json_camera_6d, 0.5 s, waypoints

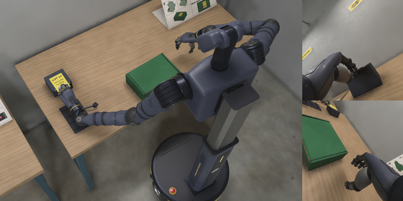R 194 -301 2046, -12 49 86, -93 -35 7, 60, tips 15 9 124, 21 84 125, 4 84 125, -13 84 122, -27 87 109. L -484 -70 1940, -54 -42 73, 21 77 61, 0, tips 15 -40 124, 24 -53 125, 7 -52 125, -10 -40 59, -21 -40 54. Base. Camera 2502, 4 -52 -86
{"right": {"position": [0.194, -0.301, 2.046], "rotation": [-0.340, 0.797, -0.499, -0.933, -0.353, 0.070], "gripper": 0.060, "thumb": [0.015, 0.009, 0.124], "index": [0.021, 0.084, 0.125], "middle": [0.004, 0.084, 0.125], "ring": [-0.013, 0.084, 0.122], "little": [-0.027, 0.087, 0.109]}, "left": {"position": [-0.484, -0.070, 1.940], "rotation": [0.811, -0.485, 0.326, 0.214, 0.766, 0.606], "gripper": 0.000, "thumb": [0.015, -0.040, 0.124], "index": [0.024, -0.053, 0.125], "middle": [0.007, -0.052, 0.125], "ring": [-0.010, -0.040, 0.059], "little": [-0.021, -0.040, 0.054]}, "base": [0.000, 0.000, 0.000]}

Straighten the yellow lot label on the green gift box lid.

{"right": {"position": [0.183, -0.298, 2.045], "rotation": [-0.214, 0.835, -0.507, -0.972, -0.235, 0.022], "gripper": 0.060, "thumb": [0.015, 0.009, 0.124], "index": [0.021, 0.084, 0.125], "middle": [0.004, 0.084, 0.125], "ring": [-0.013, 0.084, 0.122], "little": [-0.027, 0.086, 0.109]}, "left": {"position": [-0.485, -0.081, 1.926], "rotation": [0.811, -0.486, 0.326, 0.215, 0.766, 0.606], "gripper": 0.000, "thumb": [0.016, -0.047, 0.121], "index": [0.023, -0.051, 0.124], "middle": [0.006, -0.047, 0.122], "ring": [-0.010, -0.041, 0.057], "little": [-0.021, -0.041, 0.052]}, "base": [0.000, 0.000, 0.000]}
